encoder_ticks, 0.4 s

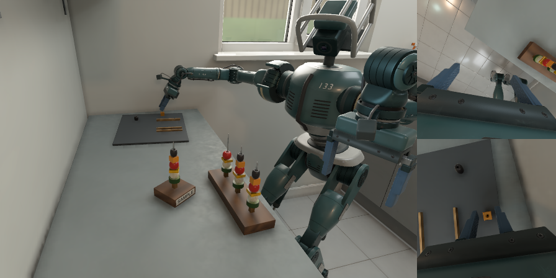R joints 117 105 -111 86 -100 65 5, 375 -683 58, 46 -19 -87, -37 -93 0, 36. L joints 123 50 -107 70 -73 105 -161, 512 381 232, 0 0 -100, 0 -100 0, 110. Torso joints 274. Base. Camera 989 547 508, -55 -72 -42, -80 59 3
3382,3240,784,3028,913,2787,2102,36,3444,2620,825,2845,1212,3238,213,110,274,0,0,2048

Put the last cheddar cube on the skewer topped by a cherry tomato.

3377,3238,776,3029,913,2774,2108,33,3444,2620,825,2845,1212,3238,213,110,274,0,0,2048
